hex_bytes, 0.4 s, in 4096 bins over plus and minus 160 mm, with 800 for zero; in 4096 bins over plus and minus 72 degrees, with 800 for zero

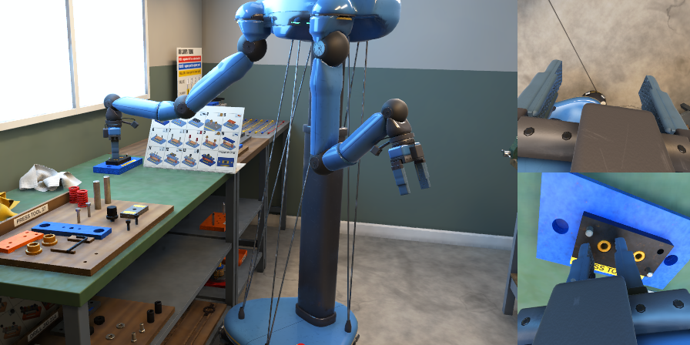R -606 462 2089, -1 100 0, -29 0 96, 28. L 451 378 1360, 26 92 -30, -76 0 -65, 94. Base. Camera 1376, 0 24 97, 100 -2 0

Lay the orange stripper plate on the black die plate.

8E45FF64280D80176C47E800800800800800800000800800800
